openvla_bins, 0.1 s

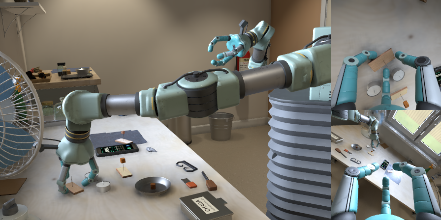R 179 -195 1183, -82 43 -38, -49 -19 85, 37, tips 0 -27 147, 23 13 146, -23 13 146. L -253 195 898, -21 86 47, -67 -48 57, 49, tips 0 33 147, 28 -15 147, -28 -15 147. Camera 407, -4 -97 -23

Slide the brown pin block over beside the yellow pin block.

128 128 128 128 128 128 67 128 128 128 128 128 128 128 128 128 128 128 128 128 128 128 76 128 123 128 125 130 128 131 129 128
